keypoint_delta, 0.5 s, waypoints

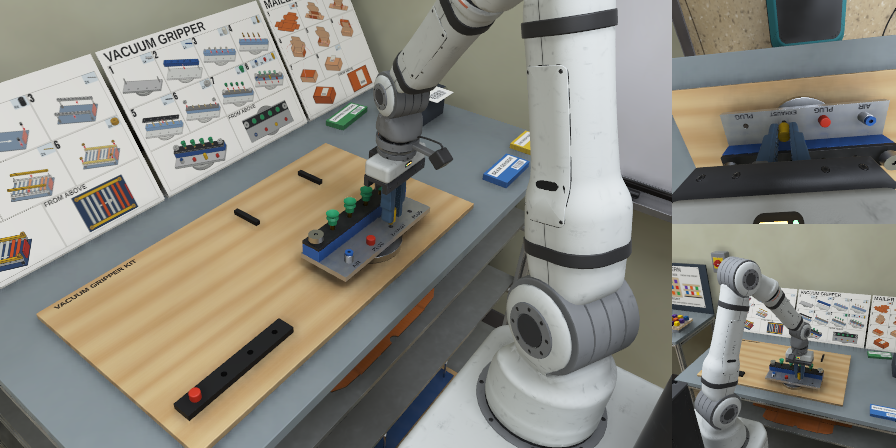R 101 606 842, 0 100 0, -63 0 -77, 14. Base. Camera 680, 0 60 80, 100 -1 0

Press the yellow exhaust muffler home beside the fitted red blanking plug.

R500510500491500488510500511 B500500500
